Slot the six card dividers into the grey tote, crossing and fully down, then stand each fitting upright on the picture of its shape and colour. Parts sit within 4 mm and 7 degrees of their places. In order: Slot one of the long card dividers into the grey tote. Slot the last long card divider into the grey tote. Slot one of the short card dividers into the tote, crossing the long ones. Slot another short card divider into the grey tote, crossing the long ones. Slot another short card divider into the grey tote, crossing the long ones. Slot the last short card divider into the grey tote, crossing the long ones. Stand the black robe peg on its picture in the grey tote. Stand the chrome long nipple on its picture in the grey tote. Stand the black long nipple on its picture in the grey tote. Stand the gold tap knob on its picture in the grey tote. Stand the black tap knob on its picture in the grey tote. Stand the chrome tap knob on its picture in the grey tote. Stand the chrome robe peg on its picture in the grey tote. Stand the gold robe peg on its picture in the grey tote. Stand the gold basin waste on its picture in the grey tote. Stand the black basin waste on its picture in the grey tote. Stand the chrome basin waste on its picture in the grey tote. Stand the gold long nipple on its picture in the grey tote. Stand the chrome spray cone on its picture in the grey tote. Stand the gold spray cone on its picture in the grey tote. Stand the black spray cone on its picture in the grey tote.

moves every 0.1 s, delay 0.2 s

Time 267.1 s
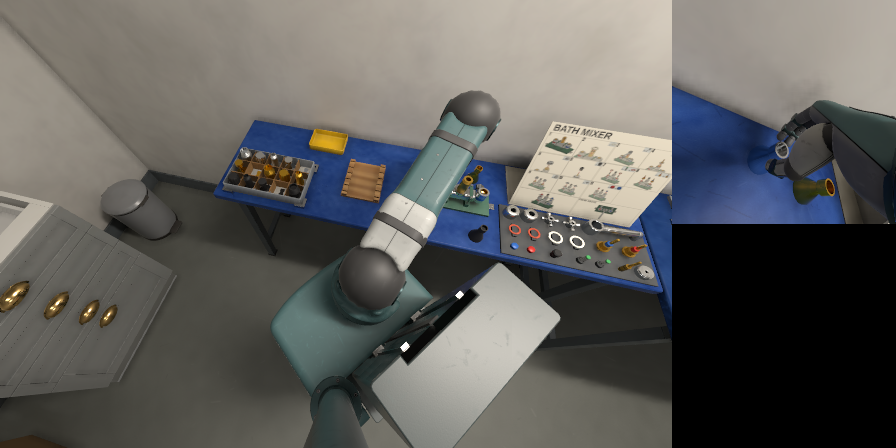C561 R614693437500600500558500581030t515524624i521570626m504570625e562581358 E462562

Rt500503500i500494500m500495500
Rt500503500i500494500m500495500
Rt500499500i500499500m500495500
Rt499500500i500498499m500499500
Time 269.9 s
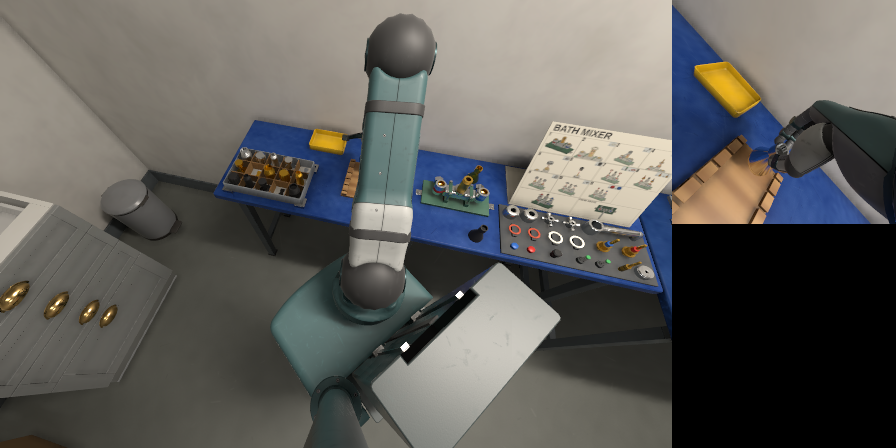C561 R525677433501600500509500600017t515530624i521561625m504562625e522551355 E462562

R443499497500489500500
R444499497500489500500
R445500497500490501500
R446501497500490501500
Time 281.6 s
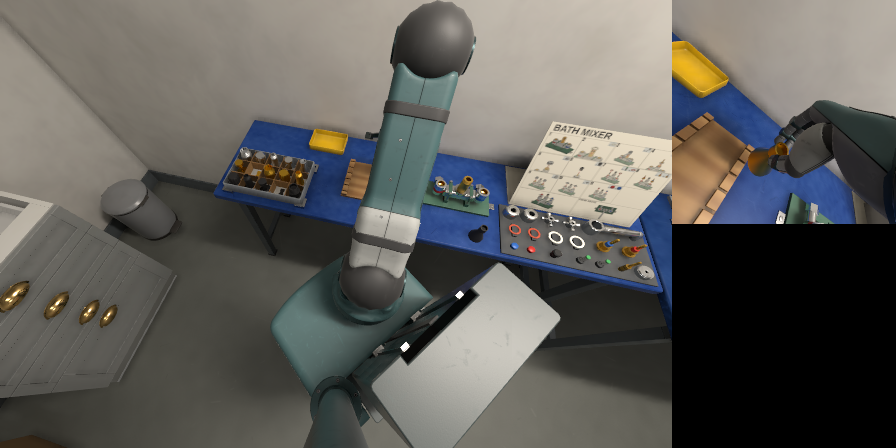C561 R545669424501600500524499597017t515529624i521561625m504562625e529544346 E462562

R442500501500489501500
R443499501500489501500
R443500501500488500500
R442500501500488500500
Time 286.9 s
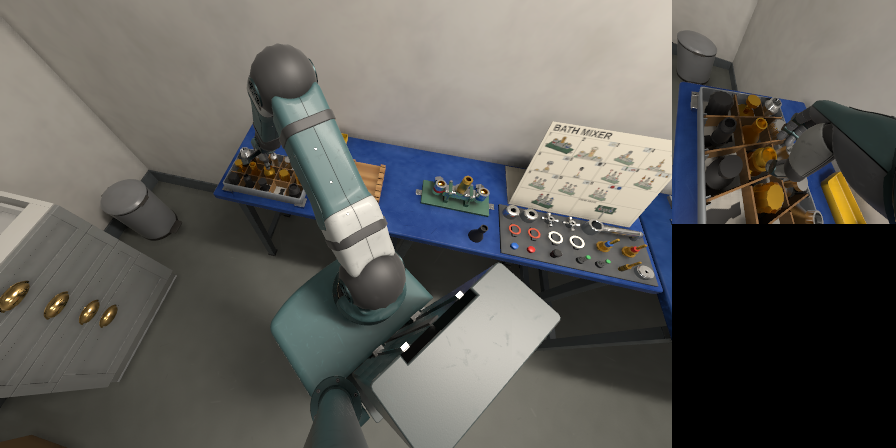C561 R438681420498600500453499588035t515522624i521572625m504572625e480559352 E462562

R555500484500508500500
R555500484499509499500
R555500483499509499500
R555500483499510499500
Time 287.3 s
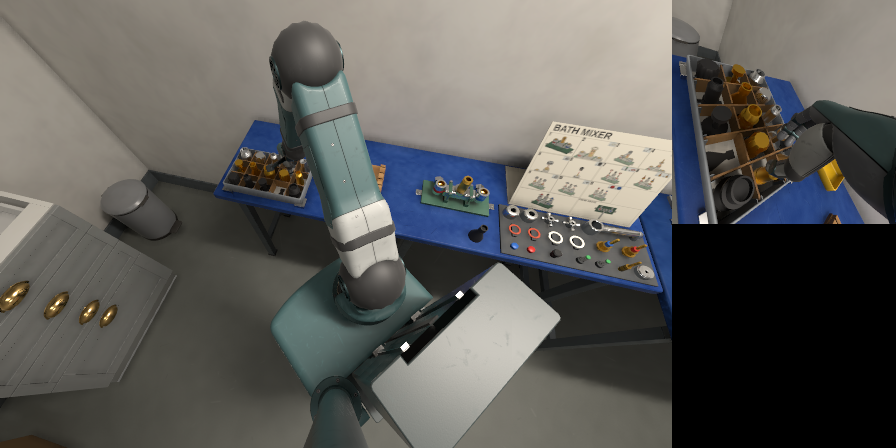C561 R460681413499600500463499593035t515522624i521572625m504572625e489551350 E462562

R555500484500511500500
R555501484500511500500
R556501484500512499500
R556500483499512499500
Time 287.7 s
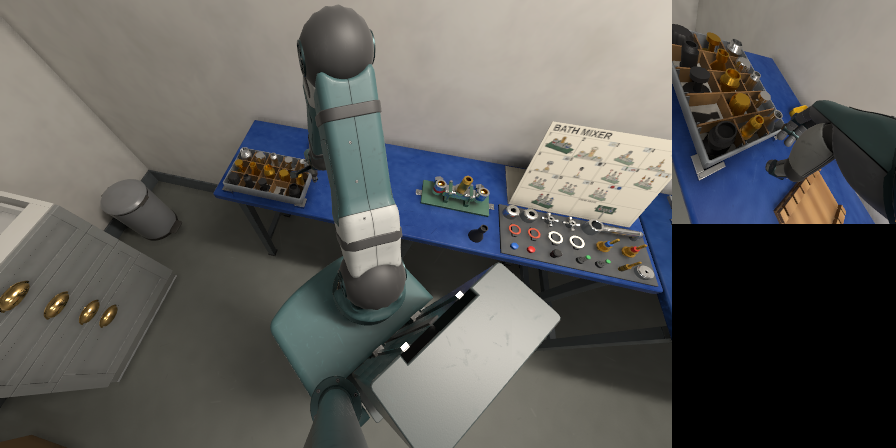C561 R482681405498600500478499598035t515522624i521572625m504572625e499546348 E462562

R556500483499513499500
R556500483500514499500
R556500484500514499500
R556500484500515499500
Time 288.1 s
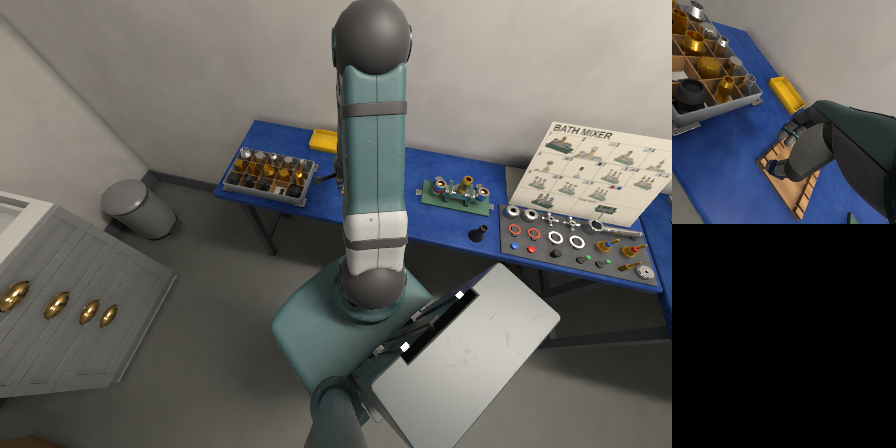C561 R505681398499600500496500600035t515522624i521572625m504572625e510543347 E462562

R556500483500515499500
R557500483499516499500
R557500484500516499500
R557500483500516499500
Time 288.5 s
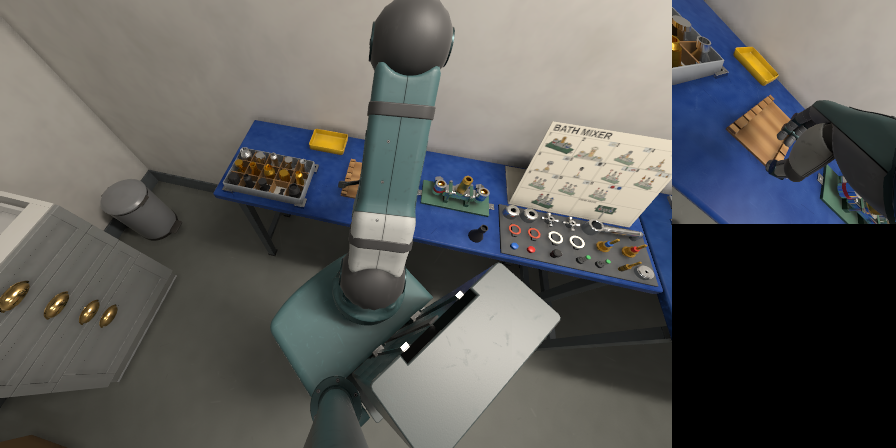C561 R527681390499600500518500598035t515522624i521572625m504572625e522542345 E462562

R557500482500517499500
R557500482499517500500
R557501482499516499500
R558500482500516499500
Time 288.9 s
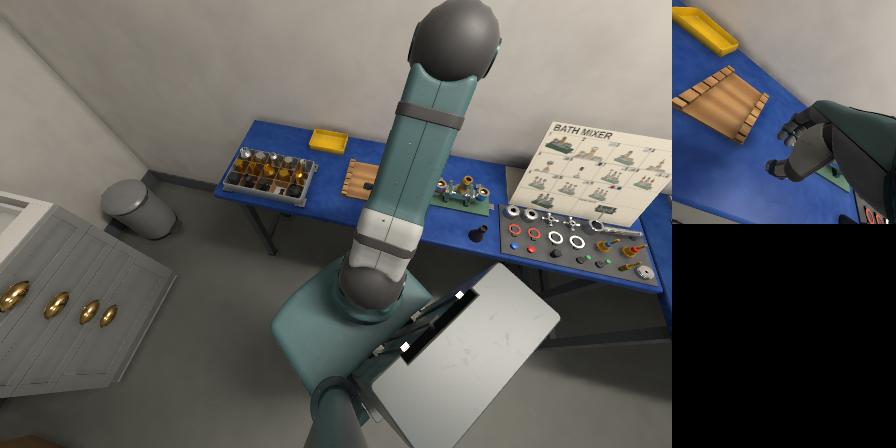C561 R547681384499600501538500592035t515522624i521572625m504572625e534541341 E462562

R557500482500515499500
R557500481500515499500
R557500481499514499500
R557500482499514499500
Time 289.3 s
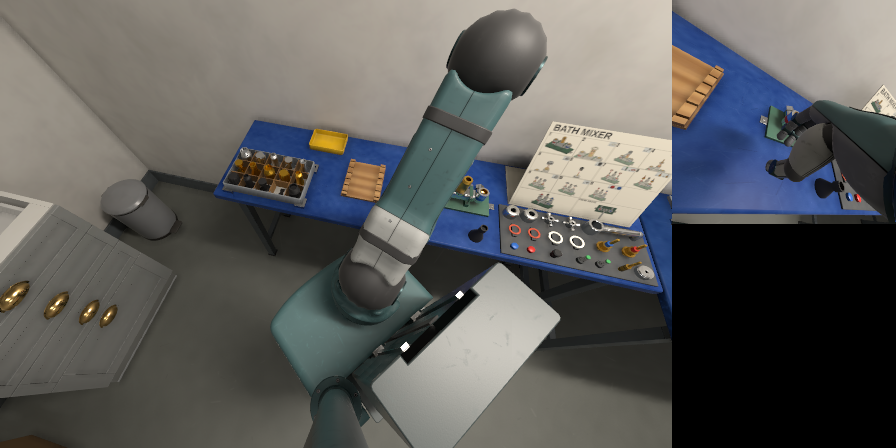C561 R570681377499600500559500581035t515522624i521572625m504572625e546542336 E462562

R557500481500513500500
R557500481500513499500
R555500482500511499500
R551502483500510500500
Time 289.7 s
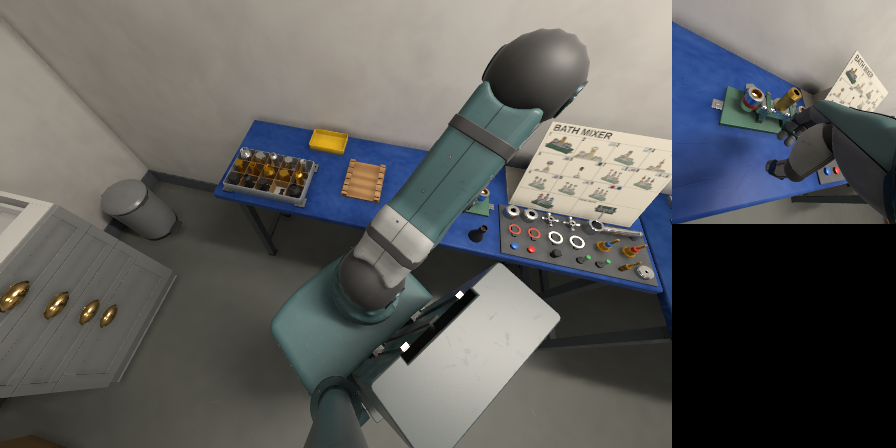C561 R595681368499600500576500565035t515522624i521572625m504572625e556544330 E462562

R547503484500509500500
R542505485500508499500
R531507488500505499500
R520508492500503500500
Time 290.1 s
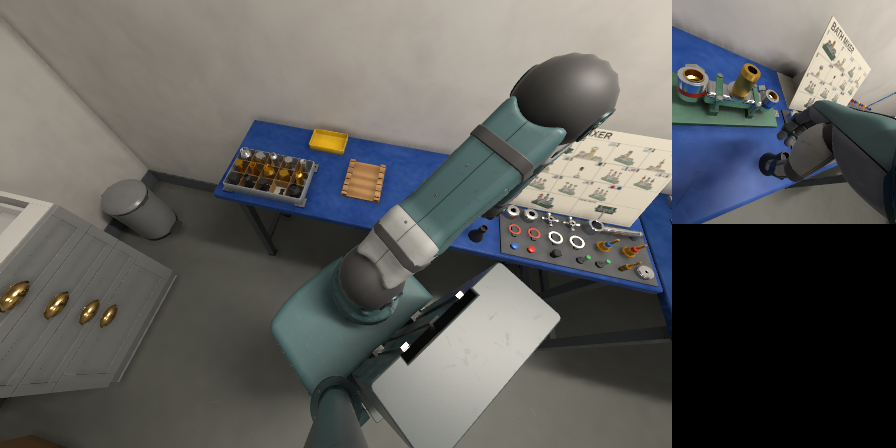C561 R616682361499600500584500554035t515522624i521572625m504572625e564547325 E462562

R510505496
R503502498
R500500499500500499500
R500500499
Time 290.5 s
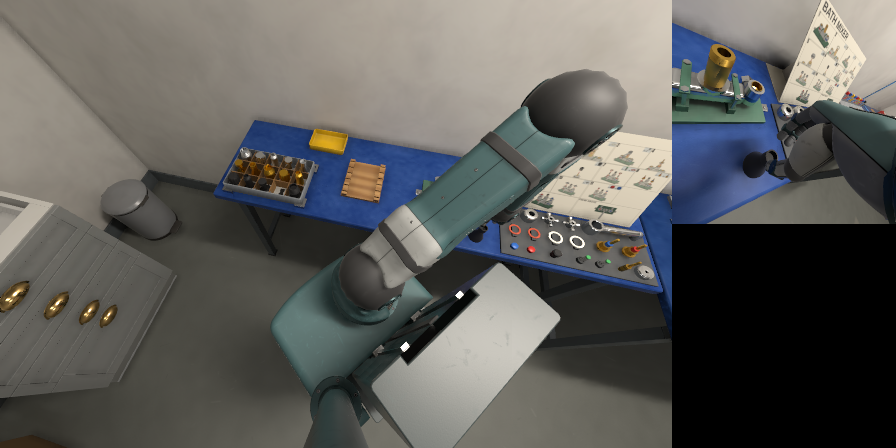C561 R623684359500600500587500550035t515522624i521572625m504572625e569551323 E462562

R500500500500500500500
R500501500
R501506499
R503511497500501500500
R503514498
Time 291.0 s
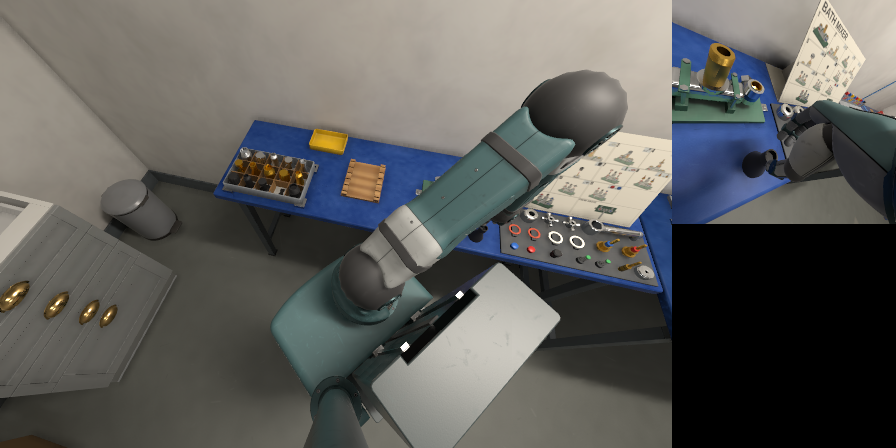C561 R623685359500600500587500550035t515522624i521572625m504572625e569551323 E462562

R501514499
R500513499
R500511500
R500507500
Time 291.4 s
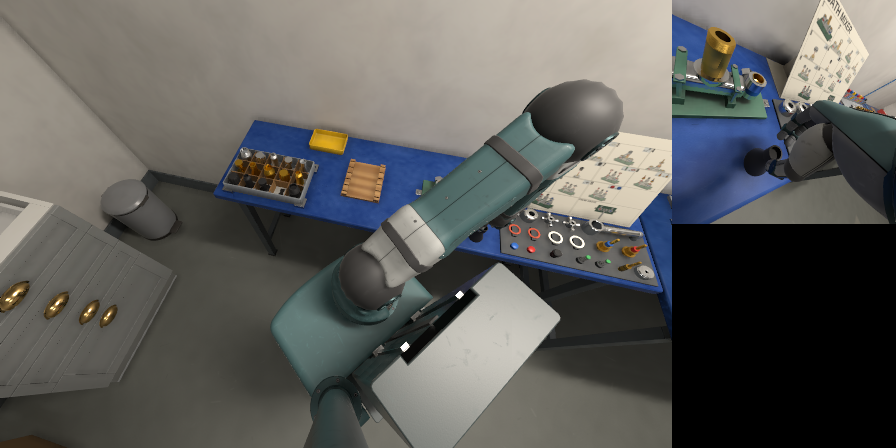C561 R624690358500600500587500549035t515522624i521572625m504572625e573555325 E462562

R500502500
hold
hold
Rt500504500i500496500m500496500
hold
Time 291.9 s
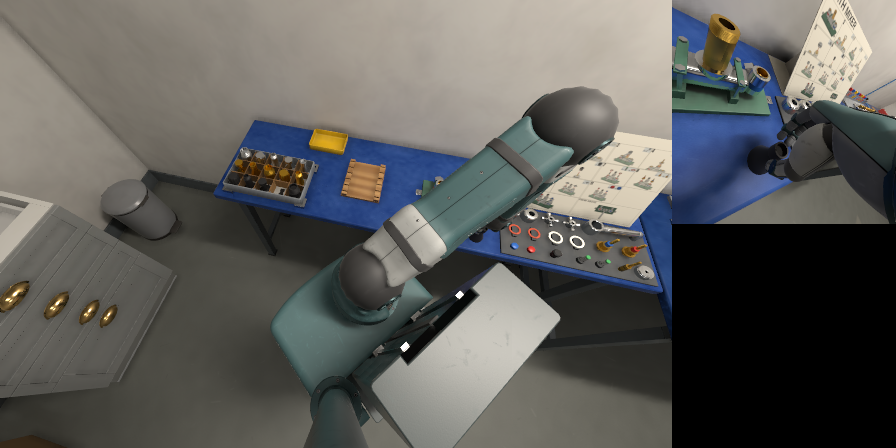C561 R624693358500600500587500549035t515522624i521572625m504572625e574558325 E462562

Rt500504500i500496500m500495500
Rt500504500i500496500m500495500
Ri500496500m500495500
Rt500503500i500496500m500495500
Rt500504500i500496500m500495500
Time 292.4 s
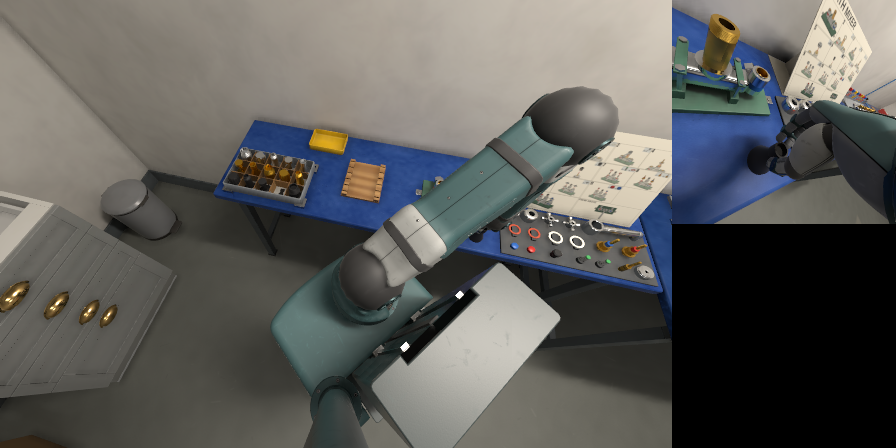C561 R624693358500600500587500549025t515526624i521567625m504566625e574558325 E462562

Rt500499500i500495500m500498500
Rt500502499i500499499
Rt501509498i500496499m500498499
Rt502516496i499493497m500496498
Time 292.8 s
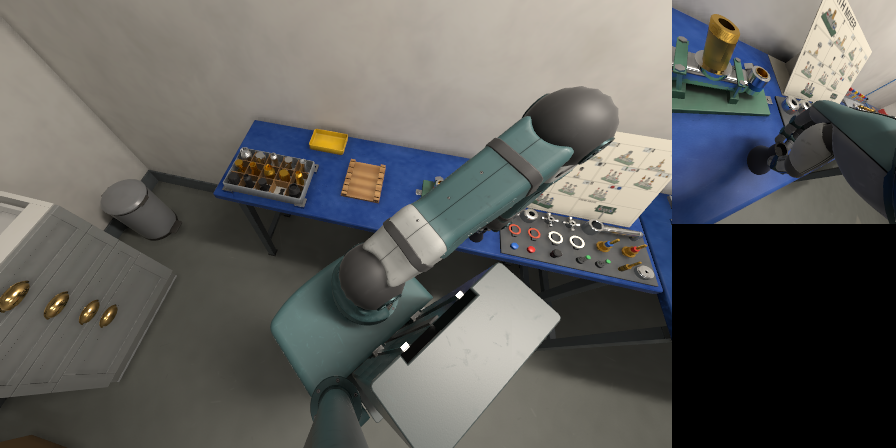C561 R624693358500600500587500549020t515528624i521563626m504562626e574558325 E462562

Rt501516496i499492498
R500498500t501515496i499490497m501494498
R499486500
R496473501500499500500
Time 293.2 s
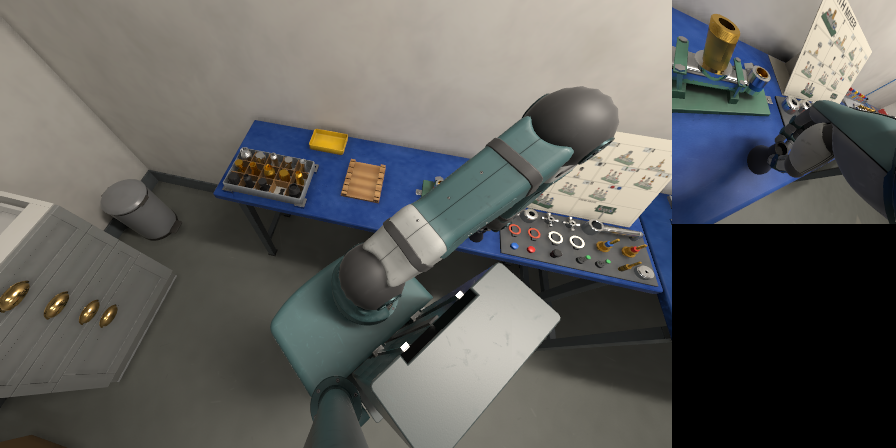C561 R624693358500600500587500549017t515530624i521562625m504562625e574558325 E462562

R489463503500498500500
R481459505500497500500
R470463507500495500500
R461471510500493500500
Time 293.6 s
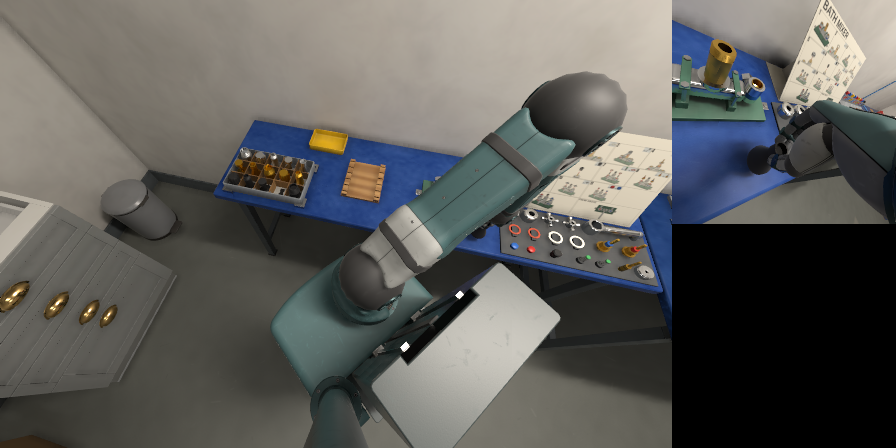C561 R622683358500600500586500550017t515530624i521562625m504561625e568550323 E462562

R454480512500491500500
R450488514500490501500
R446495515500489501500
R445499515500488501500
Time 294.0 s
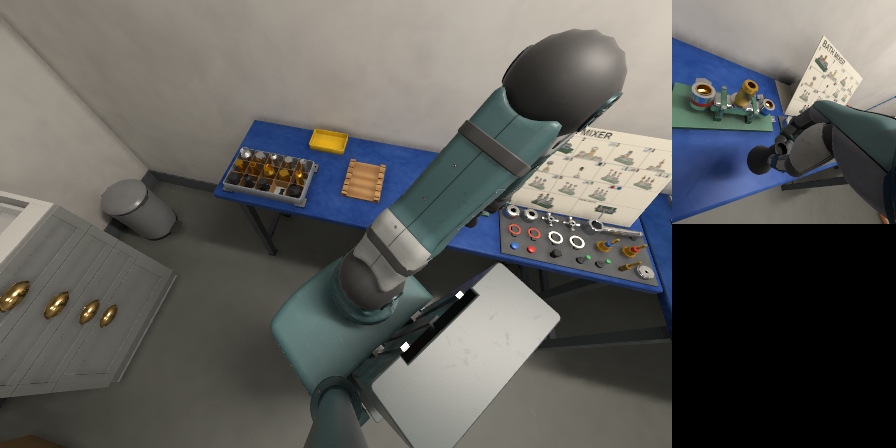C561 R607670362501600500581499558017t515530624i521562625m504561625e554538320 E462562

R444500516500487501500
R444500518500486501500
R446501523500485501500
R448501528500484500500
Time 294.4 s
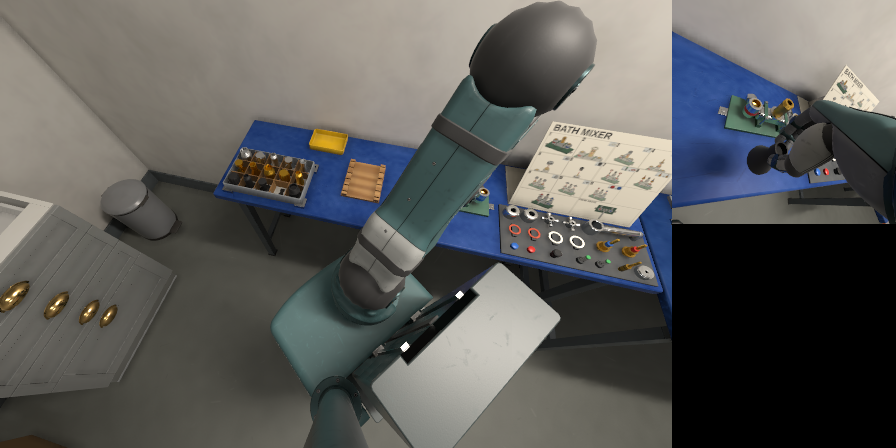C561 R585669368501600500570500571017t515530624i521562625m504561625e544534322 E462562

R448501529500484500500
R447500528500484501500
R445500525500484501500
R444500523500483501500
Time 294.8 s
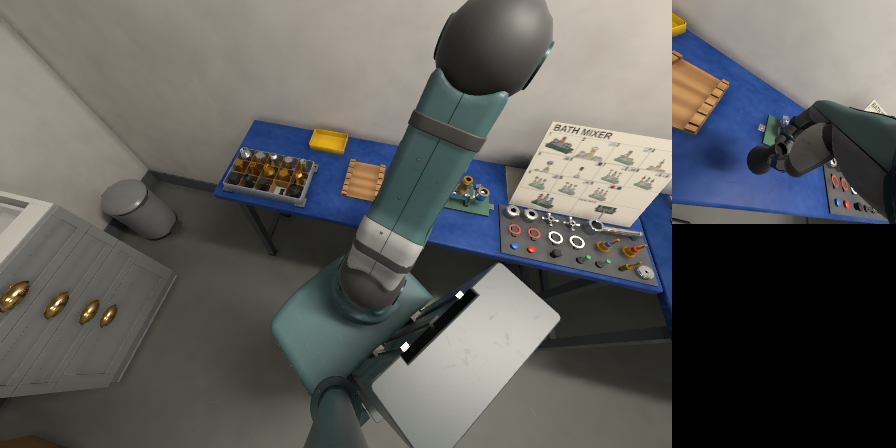C561 R563669378501600500552500586017t515530624i521562625m504561625e536533326 E462562

R442501519500483501500
R441501516501484501500
R441500512501484501500
R441500508500483501500
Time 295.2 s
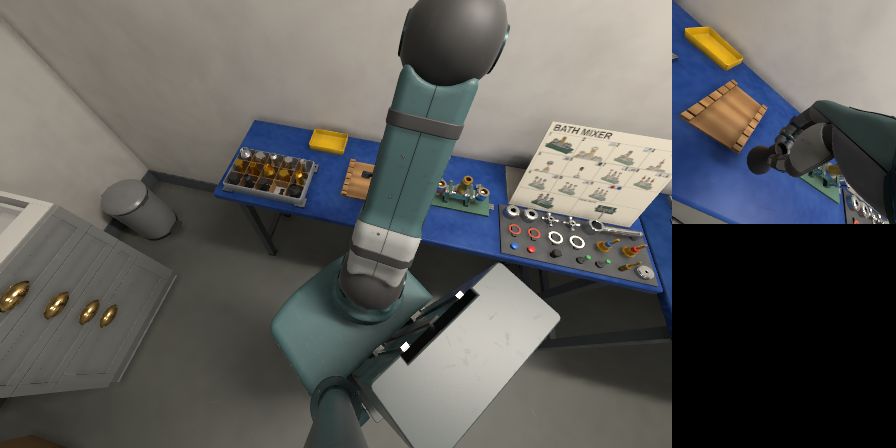C561 R541669387501600499530501595017t515530624i521562625m504561625e527533330 E462562

R440500504500483501500
R439501502500484501500
R439501502500484501500
R440500503500484501500
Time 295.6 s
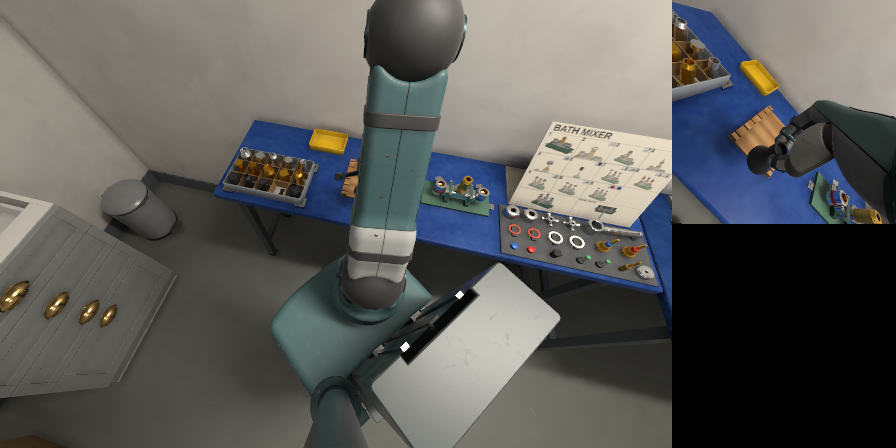C561 R521669390501600500509500600017t515530624i521562625m504561625e518533332 E462562

R441500506500484501500
R441500511500485501500
R441500514500486501500
R441500514500487501500
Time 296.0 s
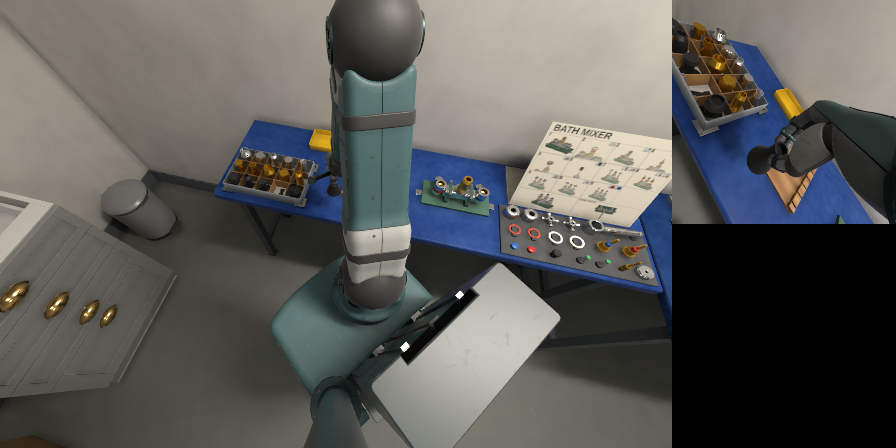C561 R495669392501600500483500599017t515530624i521562625m504561625e508534333 E462562

R442501513500488501500
R444502513500489501500
R447504512500490501500
R451507511500492501500
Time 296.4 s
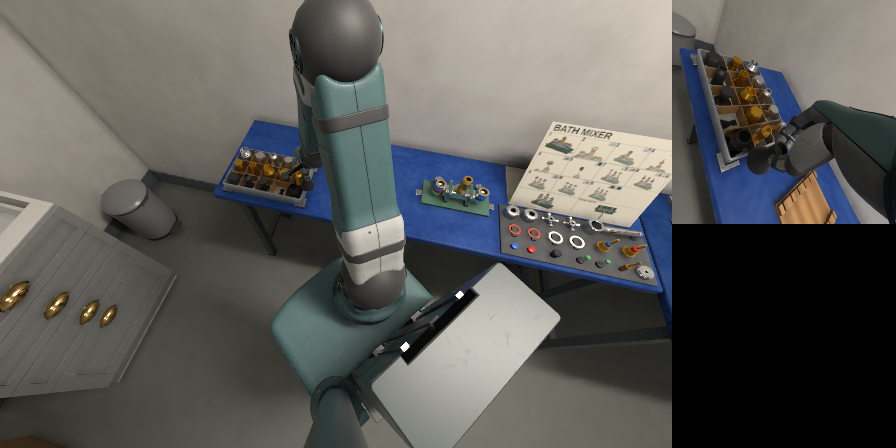C561 R471669398501600500465501594017t515530624i521562625m504561625e498537336 E462562

R458513509500493501500
R465517508501494501500
R478519505t500515495i500491497m500494497
R489517501500498500500
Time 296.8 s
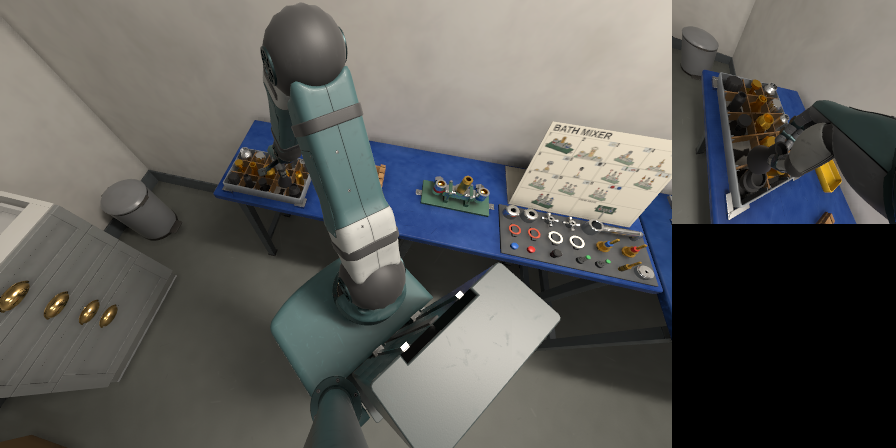C561 R452672403500600500453501588017t515530624i521562625m504561625e489543341 E462562

R496510500
R499504500
hold
hold
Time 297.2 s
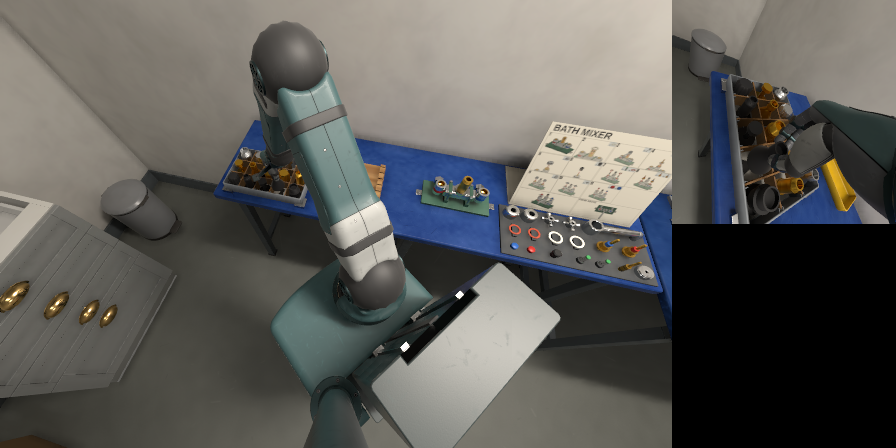C561 R446679404501600500450501587017t515530624i522562625m504561625e484549345 E462562

R501505500500501501500
R501512500
R501518500
R501520500
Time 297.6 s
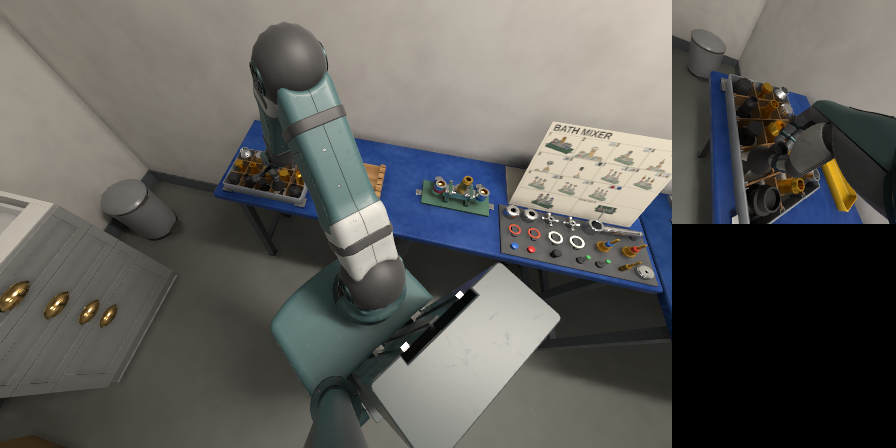C561 R446680404500600500450500587017t515530624i522562625m504561625e484550346 E462562

R501519499
R500517500
R500513500
R500509500
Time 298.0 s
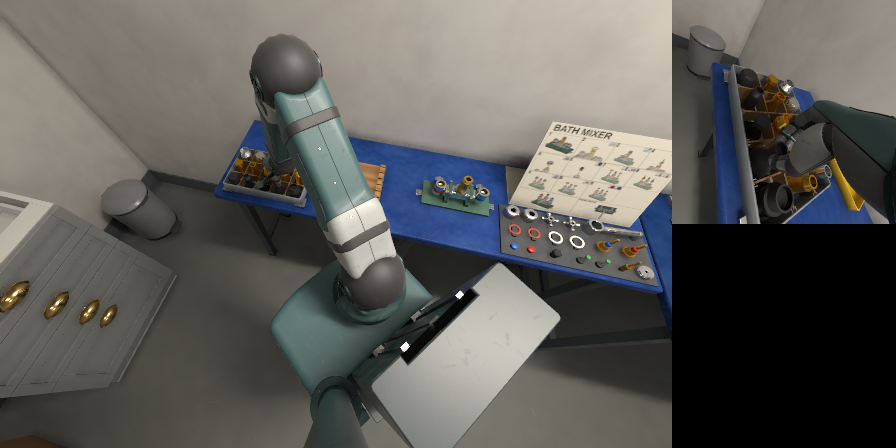C561 R446687404500600500451500587017t515530624i522562625m504561625e482555350 E462562

hold
hold
hold
Rt500511497i499494498m500496498
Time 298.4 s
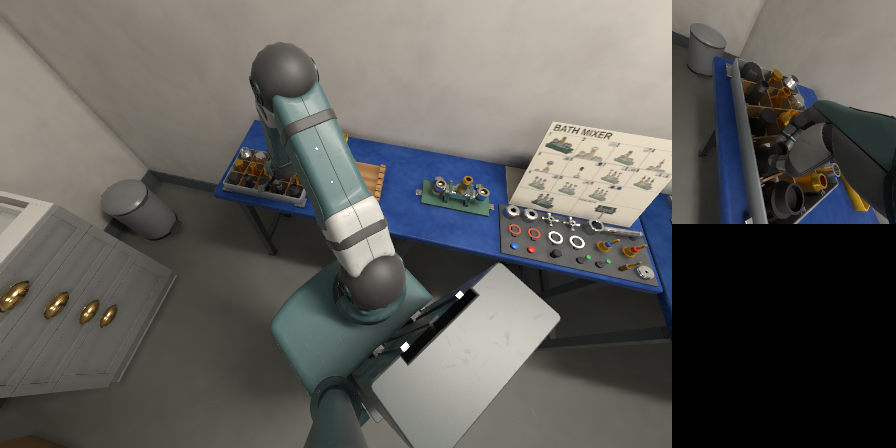C561 R446692404500600500451500587017t515530624i522562625m504561625e480558352 E462562

Rt500504499i500498499m500498499
Rt500499500i500501500m500501500
Rt500497500i500503500m500503500
Rt500495500i500505500m500505500
R500501500t500493500i500507500m500509500
Rt500496500m500507500
Rm500504500
hold
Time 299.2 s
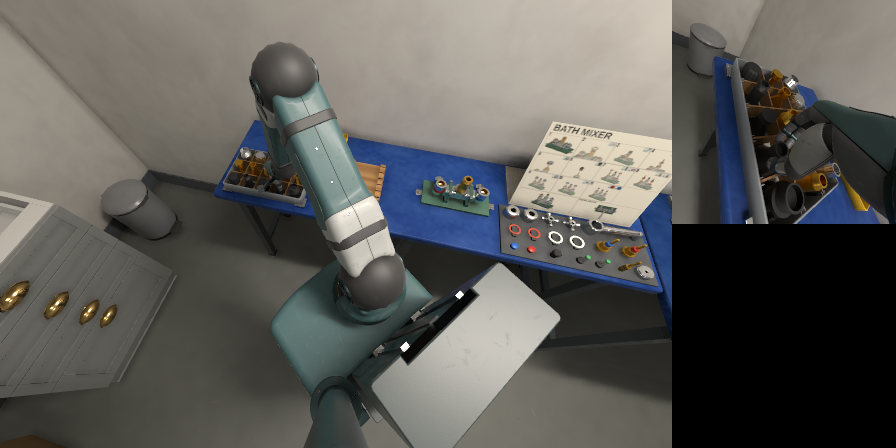C561 R446692404500600500451500587028t515524624i522568625m504567625e480558352 E462562

hold
hold
R500489500
R500478501
R500469503
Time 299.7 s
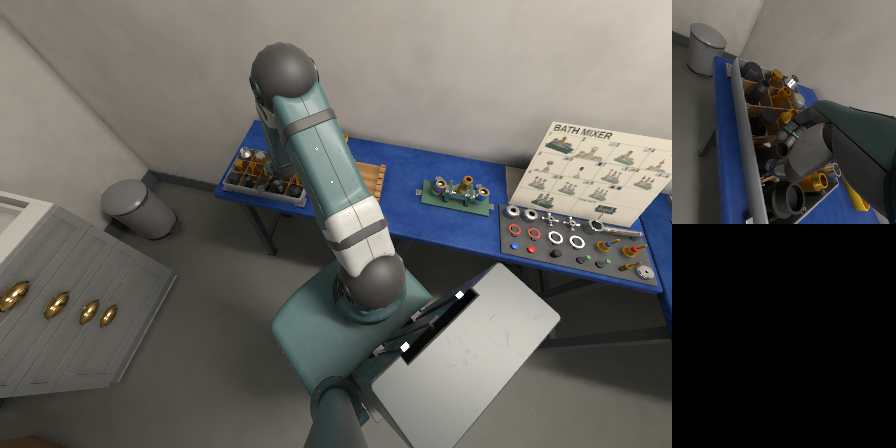C561 R446692404500600500451500587034t515522624i522571625m504571625e480558352 E462562

R499464505
R497462510500501500500
R496464515
R494471522
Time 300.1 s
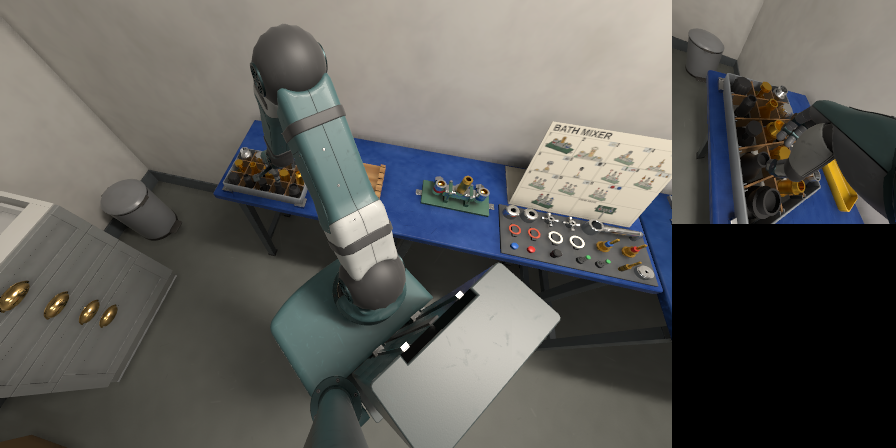C561 R446678406500600500451500587034t515522624i522571625m504571625e484550346 E462562

R492480526500501500500
R493491523
R496497516
R498500508
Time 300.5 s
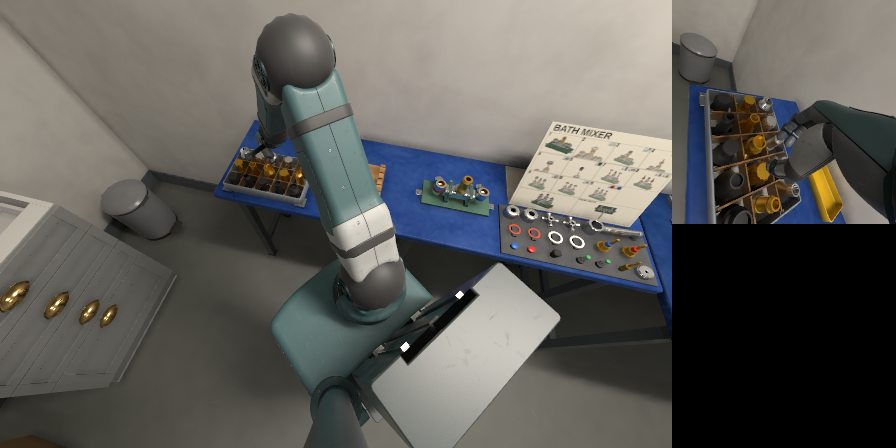C561 R443667415500600500452500588034t515522624i522571625m504571625e487546343 E462562

hold
R500500500500500500500
hold
hold
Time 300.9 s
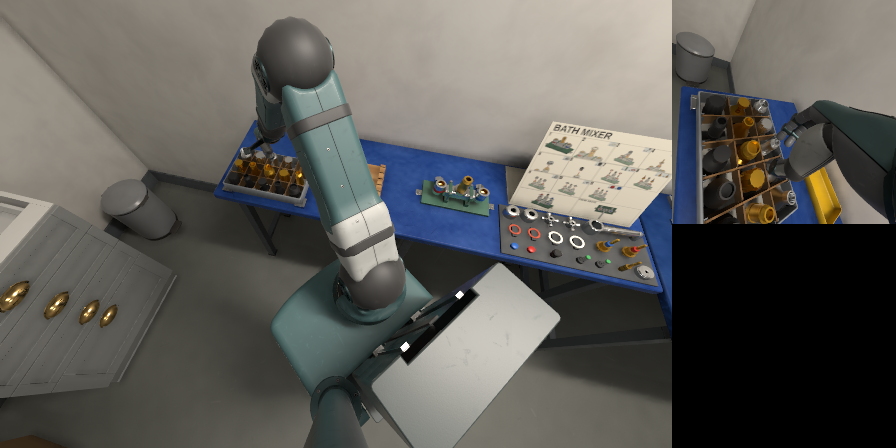C561 R442667418500600500452500588034t515522624i522571625m504571625e486547345 E462562

hold
hold
hold
hold
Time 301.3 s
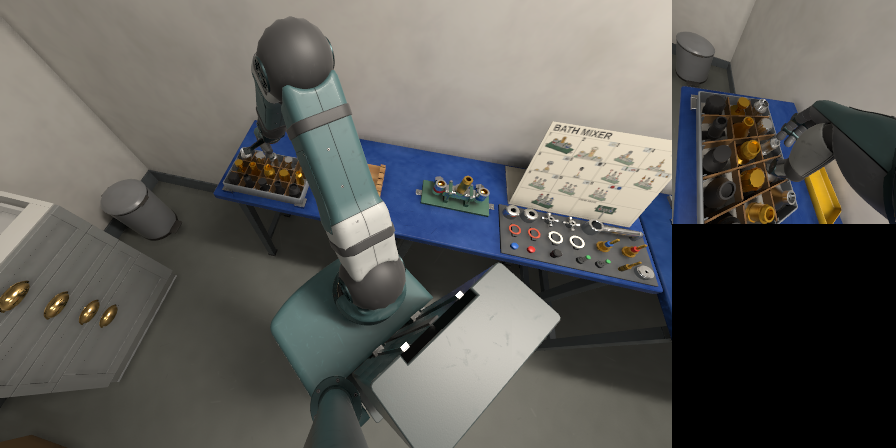C561 R442667418500600500453500588034t515522624i522571625m504571625e486547344 E462562

hold
hold
hold
hold
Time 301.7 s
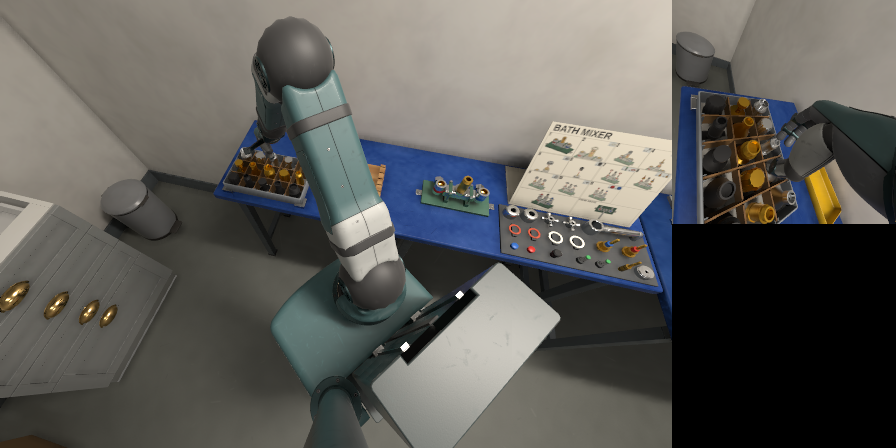C561 R442667418500600500453500588034t515522624i522571625m504571625e486547344 E462562

done
